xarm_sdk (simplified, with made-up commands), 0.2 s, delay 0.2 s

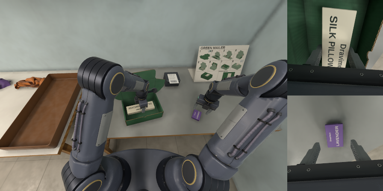R 421 -386 80, 0 0 -100, -49 -87 0, 72. L 449 10 73, -1 -1 -100, -97 -26 1, 57. Base. Head 0 52. Camera 48 -2 721, 61 0 -79, 0 -100 0
right.set_servo_cartesian([420.9, -385.7, 79.6, 179.9, 0.1, -29.5])
right.set_gripper_position(559)
left.set_servo_cartesian([448.9, 10.4, 72.7, 179.6, -0.3, -74.8])
left.set_gripper_position(441)
base.move(0.0, 0.0, 0.0)
head.move(0.1, 52.1)

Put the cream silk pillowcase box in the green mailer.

right.set_servo_cartesian([420.7, -385.6, 79.8, 179.8, 0.1, -29.5])
left.set_servo_cartesian([448.8, 11.1, 22.7, 179.7, -0.4, -74.9])
left.set_gripper_position(412)
head.move(0.1, 52.0)
